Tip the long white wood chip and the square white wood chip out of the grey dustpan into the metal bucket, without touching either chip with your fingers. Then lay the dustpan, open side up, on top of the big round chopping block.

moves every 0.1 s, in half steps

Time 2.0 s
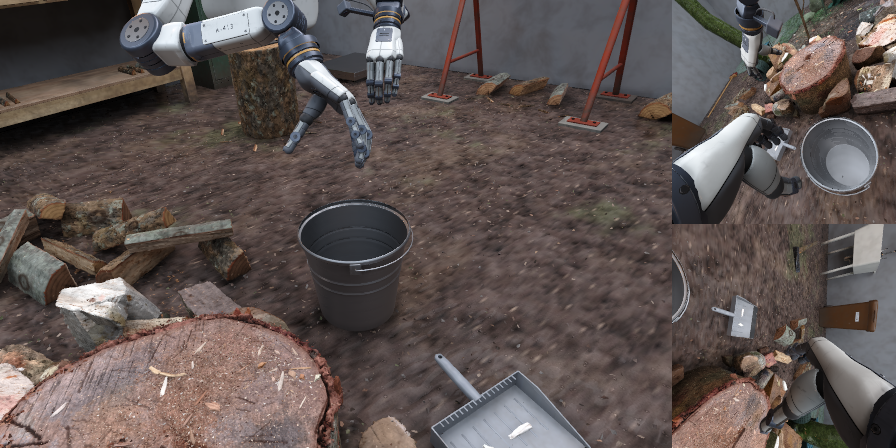C533 R489570410474581447596517478096t515488623i521606624m504606625r487607622l472604602e414533455 L517571492497600494522507597060t515491624i521416626m504416625r488415622l473413609e534544582

L513492505497534500500
L513492505497534500500
L511494506499534501500
L511494506499534501500
L511492506497534500500
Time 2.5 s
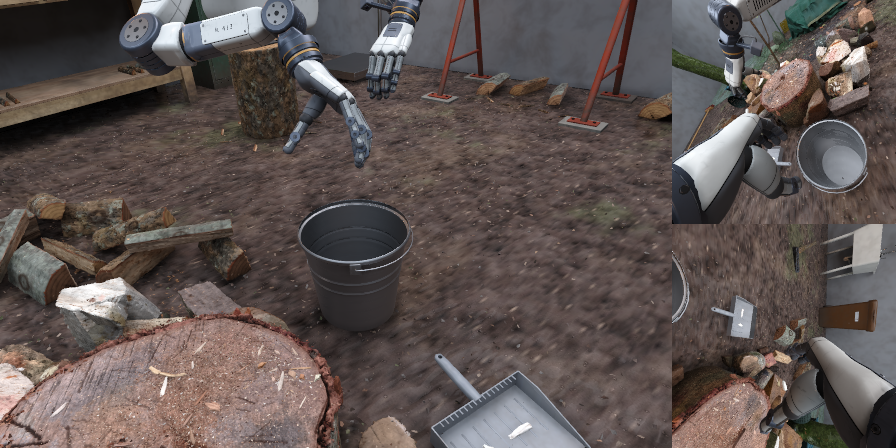C533 R489570410474581447596517478096t515488623i521606624m504606625r487607622l472604602e414533455 L520569494494600493552509585060t515491624i521416626m504416625r488415622l473413609e542538582

L510492505497532500500
L508494503499528501500
L507496502499520501500
L504496502500514500500
L501498501500508500500
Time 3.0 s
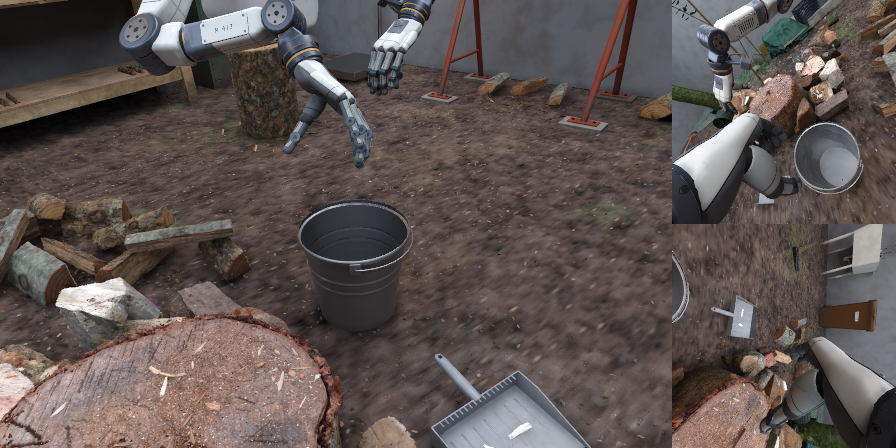C533 R489570410474581447596517478096t515488623i521606624m504606625r487607622l472604602e414533455 L522568495493599493568510572060t515491624i521416626m504416625r488415622l473413609e545536579

hold
hold
hold
R500504500 L500506500
R500514500e500514500 L500514500e501512501
R500524500e500526500 L500522500e503524500
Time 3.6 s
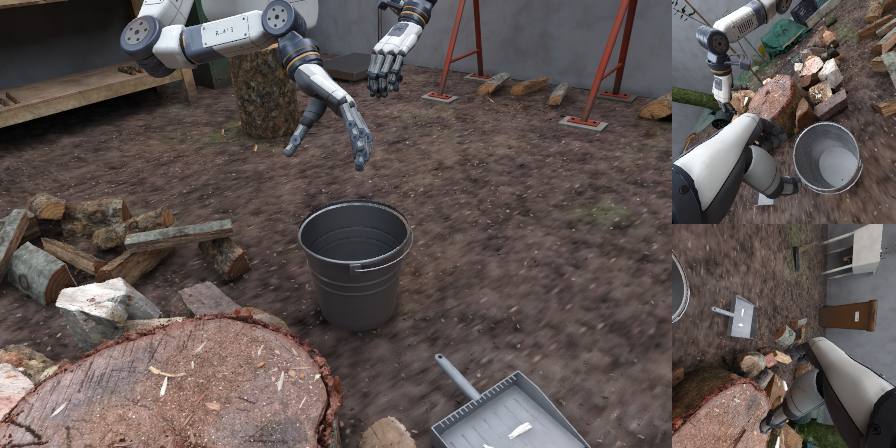C533 R489572410474581447596517478096t515488623i521606624m504606625r487607622l472604602e414534455 L522570495493599493568510572060t515491624i521416626m504416625r488415622l473413609e545537579

R500532500e500536500 L500530500e503532500
R501536501e500538500 L500538500e500538500
R500546500e499542501 L500546500e499542501
R500552500e498544504 L500552500e497544503
R500548500e500544503 L500548500e499542501
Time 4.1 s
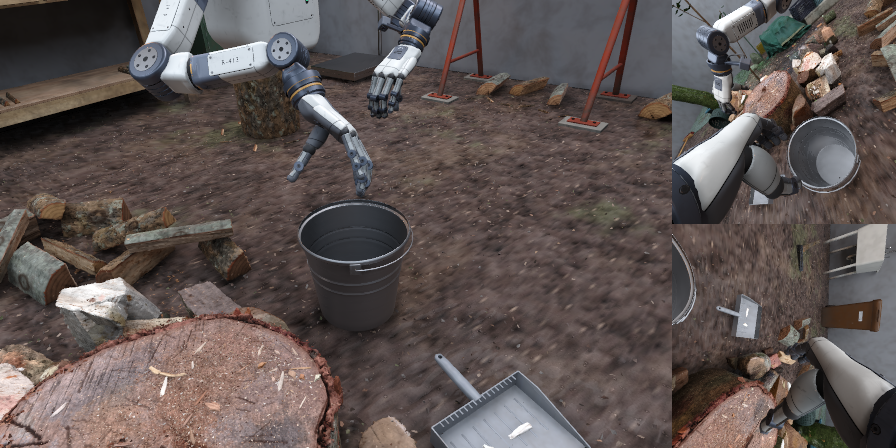C533 R489584410474581447596517478096t515488623i521606624m504606625r487607622l472604602e414545456 L522582495493599493568510572060t515491624i521416626m504416625r488415622l473413609e544547579

R500540500e500540500 L500540500e500540500
R500538500e499540499 L500538500e500540500
R500540500e500540500 L500540500e500542500
R501540501e499540501 L500540500e499540501
R500540500e499538501 L500538500e500538500
